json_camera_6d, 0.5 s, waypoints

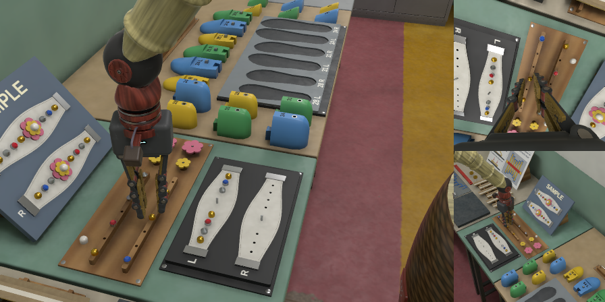R -133 89 852, -1 79 61, -100 1 -3, 21. Camera 651, 0 -79 -62
{"arm": {"position": [-0.133, 0.089, 0.852], "rotation": [0.030, 0.612, -0.790, -1.000, 0.014, -0.027], "gripper": 0.021}}

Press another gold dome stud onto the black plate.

{"arm": {"position": [-0.133, 0.098, 0.858], "rotation": [0.030, 0.613, -0.790, -1.000, 0.013, -0.028], "gripper": 0.021}}
